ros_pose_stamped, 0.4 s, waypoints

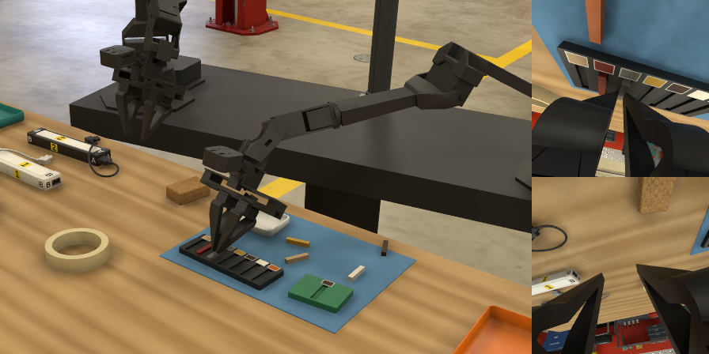R 425 -256 120, 41 -8 -91, 23 97 1, 40. L 566 -13 27, 58 -18 -79, 25 97 -4, 7. Camera 1523 501 657, -82 -37 -43, -43 90 3
right_pose: {position: {x: 0.4254, y: -0.2558, z: 0.1203}, orientation: {x: 0.114, y: 0.971, z: -0.018, w: 0.211}}
right_gripper: {position: 0.0397}
left_pose: {position: {x: 0.5662, y: -0.0128, z: 0.0271}, orientation: {x: 0.114, y: 0.940, z: -0.060, w: 0.316}}
left_gripper: {position: 0.0067}

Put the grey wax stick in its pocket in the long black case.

right_pose: {position: {x: 0.4256, y: -0.2557, z: 0.1203}, orientation: {x: 0.113, y: 0.971, z: -0.018, w: 0.211}}
right_gripper: {position: 0.0395}
left_pose: {position: {x: 0.5677, y: -0.0130, z: 0.0269}, orientation: {x: 0.114, y: 0.940, z: -0.061, w: 0.316}}
left_gripper: {position: 0.0217}
